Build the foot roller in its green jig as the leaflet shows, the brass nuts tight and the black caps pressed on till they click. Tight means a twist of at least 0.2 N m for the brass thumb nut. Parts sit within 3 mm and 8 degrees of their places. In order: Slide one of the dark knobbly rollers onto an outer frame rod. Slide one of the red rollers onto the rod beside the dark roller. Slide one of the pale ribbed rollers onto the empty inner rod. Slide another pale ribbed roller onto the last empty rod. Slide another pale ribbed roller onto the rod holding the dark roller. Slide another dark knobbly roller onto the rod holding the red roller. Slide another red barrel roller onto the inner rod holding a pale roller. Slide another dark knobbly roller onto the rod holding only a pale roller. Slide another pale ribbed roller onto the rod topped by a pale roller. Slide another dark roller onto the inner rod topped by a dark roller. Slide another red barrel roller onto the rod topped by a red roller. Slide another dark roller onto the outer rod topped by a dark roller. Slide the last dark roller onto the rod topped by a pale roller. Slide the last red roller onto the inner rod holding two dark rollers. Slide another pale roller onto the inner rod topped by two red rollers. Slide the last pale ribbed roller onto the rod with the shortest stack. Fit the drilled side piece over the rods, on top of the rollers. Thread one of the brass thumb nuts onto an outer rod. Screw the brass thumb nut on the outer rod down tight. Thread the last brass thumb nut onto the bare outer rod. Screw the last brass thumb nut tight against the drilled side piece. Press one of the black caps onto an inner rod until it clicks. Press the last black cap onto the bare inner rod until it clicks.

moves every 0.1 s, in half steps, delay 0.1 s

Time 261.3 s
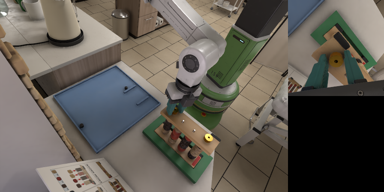C551 R541616329500600500590500544033e505529402

R502502501500388500500
R500498500499388502500e504486495
R500500500499388502500
R500498500500388500500e504490495
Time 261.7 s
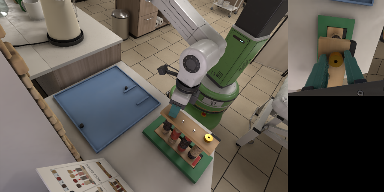C551 R541617329500600500529500596033e506528401

R498496499500390500500
R500500500500388500500e501492498
R499500502500388500500
R500500500500392500500e500494500
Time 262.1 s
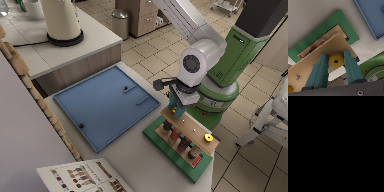C551 R541616329500600500459500591033e506527401

R500502500500412500500
R500498500500436500500
R502498501500464500500e500496500
hold
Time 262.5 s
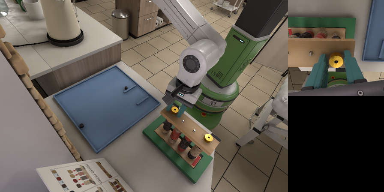C551 R541617329500600500415500553033e506526401

hold
R499500502500500500480
hold
hold
hold
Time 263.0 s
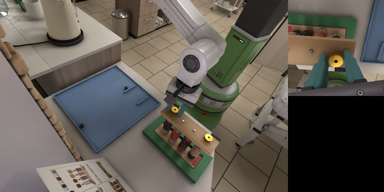C551 R541617329500600500414500552033e506526401

hold
hold
hold
hold
R500500500500544500500e500502500
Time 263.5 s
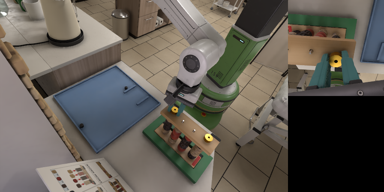C551 R541617329500600500415500552024e506526401

R500500500500586500500
R500500500500604500500e500504500
R500500500500606500500
R500500500500606500500e501504498
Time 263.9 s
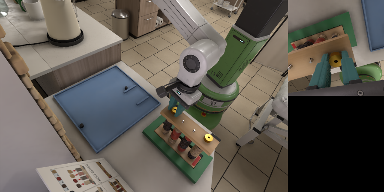C551 R541617329500600500449500586024e506526401

R500500500500606500500
R500500500500606500500
R500500500500606500500e500506500
R500500500500606500500
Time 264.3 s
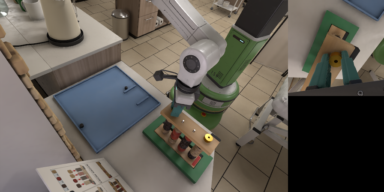C551 R541617329500600500524500597024e506528401

R500500500500604500500
R499500502500604500500e499506502
R499500502500606500500
R500500500500606500500
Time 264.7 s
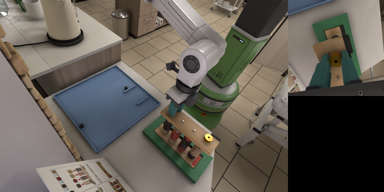C551 R541617329500600500585500553024e506529402

R502500501500606500500e496508505
R502500501500606500500
R501500503500602500500e500504500
R502500501500584500500
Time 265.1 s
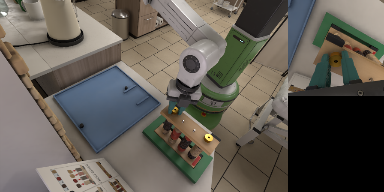C551 R541617329500600500598500478024e505532402

R502500501500562500500
R502500501500534500500
hold
hold
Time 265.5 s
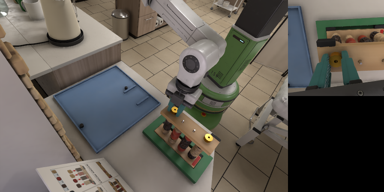C551 R541617329500600500578500437024e505533403

R502500501500502500512
hold
hold
hold
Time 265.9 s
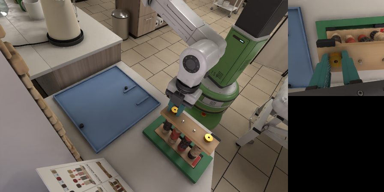C551 R541617329500600500577500436029e505533403

hold
hold
R500496500
R500474500
R497452501500500500494
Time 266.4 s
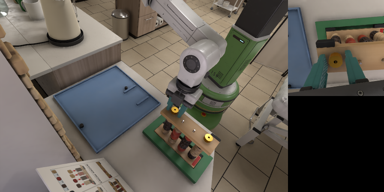C551 R541616329500600500577500436036e505533403

R492440510500496500500e496458518
R484446522500490500500e491460531
R467464546500476500500e485470554
R449488567501464498500e478484579
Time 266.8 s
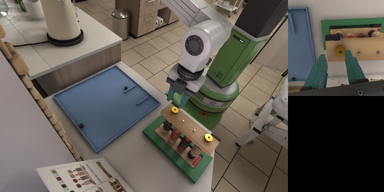C551 R537604334500600500582500443030e503524410

R442512579501460498500e480498588
R442524579500460500500e483502590
R444538576500454500500
R444548574502444501500
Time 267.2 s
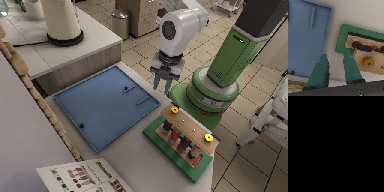C551 R527608348500600500594500467030e500524424

R447558573502442501500
R446564574500446500500e498522571
R444568574500448500500e501518564
R444568574499450502500e504520561
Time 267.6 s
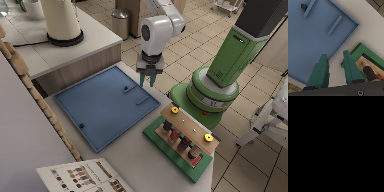C551 R513622366501600500599499511030e499530443

R446568574499450502500e506522561
R446566574500450500500e507522558
R447564573500448500500e508516549
R448564571500450500500e507516541
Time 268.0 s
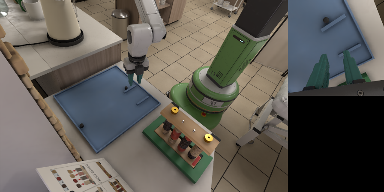C551 R502637381500600500588500547030e500534455

R455556561499456502500e506512530
R464546547499464502500e504514518
R479546531500478500500e503524510
R487542519500492500500e505538515
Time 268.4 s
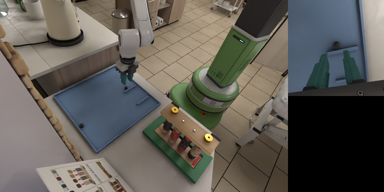C551 R495647391500600500574500567030e501536459

R495526507e505534510
Re502516505
hold
hold
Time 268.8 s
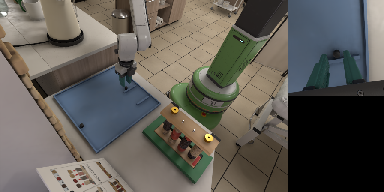C551 R494652393500600500573500568030e502542461

hold
R500516500
R500532500e506542502
R500540500e511558510
R502534501e510548508
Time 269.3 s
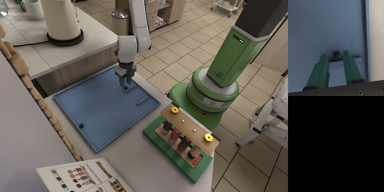C551 R494655393500600500573500568030e502546462

R500520500
hold
R500500500
R502500501500500500476
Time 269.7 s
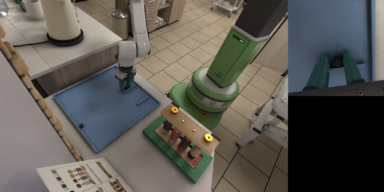C551 R494660393500600500573500568030e504552462

hold
hold
hold
hold
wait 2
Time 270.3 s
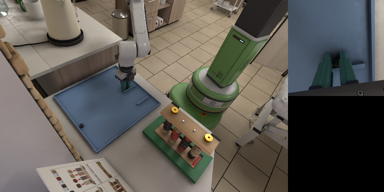C551 R494660393500600500573500568016e504552463

hold
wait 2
R502476501
R508452503
R525434509
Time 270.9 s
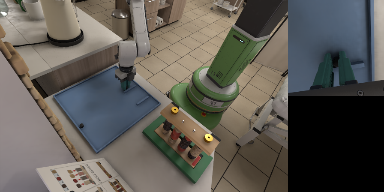C551 R494657393500600500573500568015e504549464

R544426507
R556420490
R564420469e492452487
R563420452e487454466
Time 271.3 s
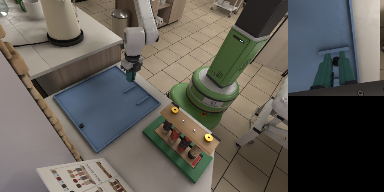C551 R504641392500600500573501568015e503539466

R562422443e484458454
R564426440
R562426437
R562430433
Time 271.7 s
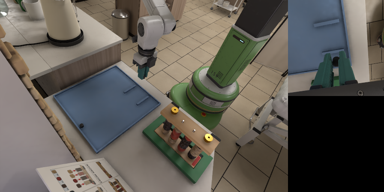C551 R515626382499600500573500568015e501533459

R562436426
R562446420e493474406
R560454415e498478397
R556464407e504488391
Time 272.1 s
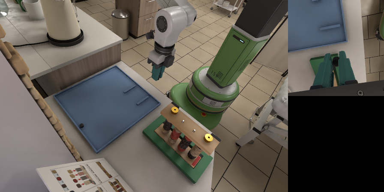C551 R530612364500600500573500568015e499526437

R555472403e509498389
R550482399e516502387
R547490396e521506391
R547498396e530512390
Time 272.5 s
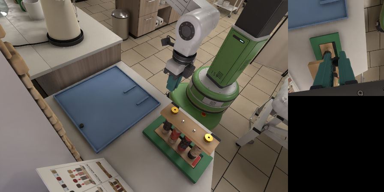C551 R540607346500600500573500568015e501525419

R545500395e534516397
R543502396e541514400
R540502404
R534500423
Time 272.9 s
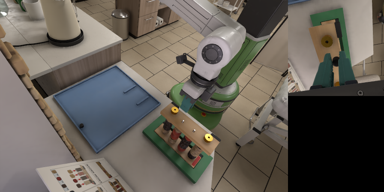C551 R550607321500600501573499568015e510529391

R523498447
R510498472
R503500491
hold
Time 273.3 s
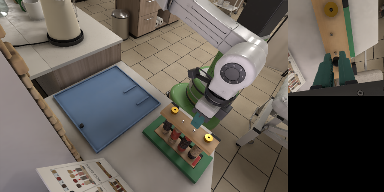C551 R555607311500600500573500568015e514530385

hold
hold
hold
R500518500
R500534500e501516498
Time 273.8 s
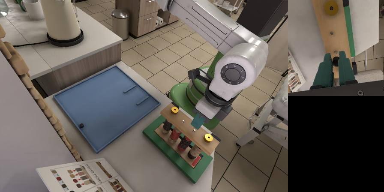C551 R555608311500600500573500568015e514531385

R500536500e501516498
R498526499e501512498
R500522500
R500520500
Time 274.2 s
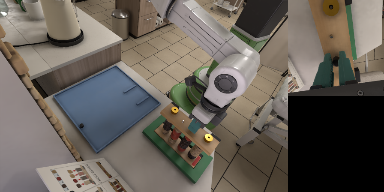C551 R554614311500600500573500568015e515534384

R500518500
R500518500
hold
hold
R499508502
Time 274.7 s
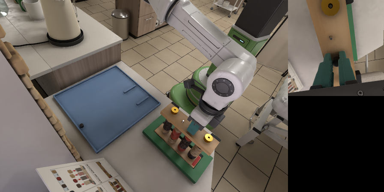C551 R554616311500600500573500568015e515536384

R499502502500500500511
hold
R500500500
hold
hold
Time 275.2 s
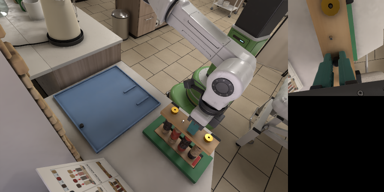C551 R555617311500600500573500568020e515536385

hold
R500496500
R500474500
R497452501500500500504
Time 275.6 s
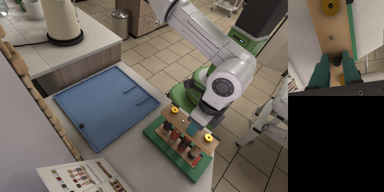C551 R554616311500600500573500568026e515536384

R487448506501496503500e495462509
R473458512501492503500e493462513
R451474519502484505500e484476526
R431488527504476508500e479488535
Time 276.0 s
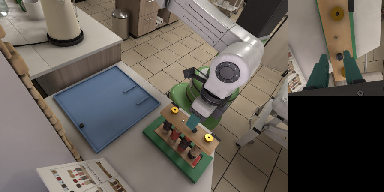C551 R549606313498600501568501573030e512529388

R410496532505470510500e477486543
R396500538506466513500e478482543
R389498539505464515500
R389496539505464515500
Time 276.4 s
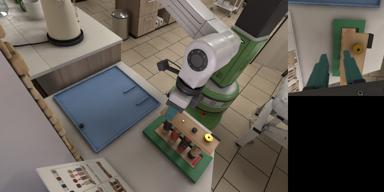C551 R528605321489599503549503587030e507525398

R389498539506464513500
R389498537506464513500e483486547
R392502536505464515500e486484546
R398508532505464515500
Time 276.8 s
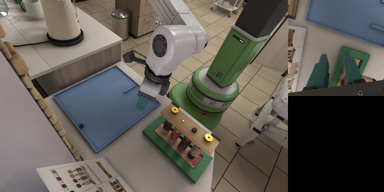C551 R507605328480598503527503596030e504524406

R406518526506464513500
R410526521506464513500
R409538517502464513500e491520526
R406550514497464514500e491528526
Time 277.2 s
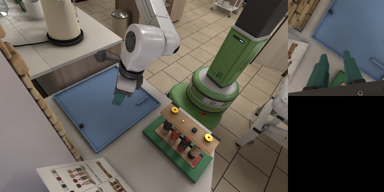C551 R487610333471596500501500600030e502524413

R408562508495464515500e491542525
R415574502495464515500e493552519
R423580496495462515500
R428586494495464513500
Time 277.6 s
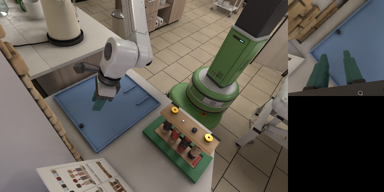C551 R466626334462592488471501596030e500536418

R432584493493466513500
R439578493493468513500
R451562494496472511500
R468550493497478508500e511558506
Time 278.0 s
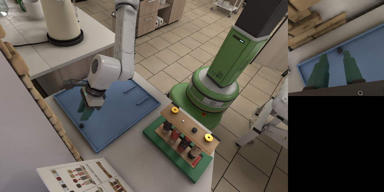C551 R454641333459588477452500588030e501546419

R480544495496488505500
R487544500
R496526499
hold
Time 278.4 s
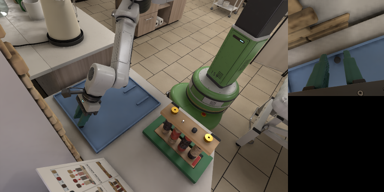C551 R450650333458587473445500584030e503557418

hold
R500516500
R500532500
R501538498
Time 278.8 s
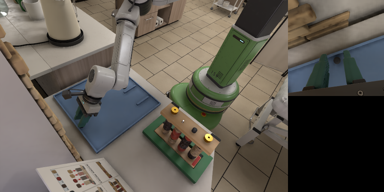C551 R450653333458587472445500584030e504559418

R501532498
R500520500
hold
hold
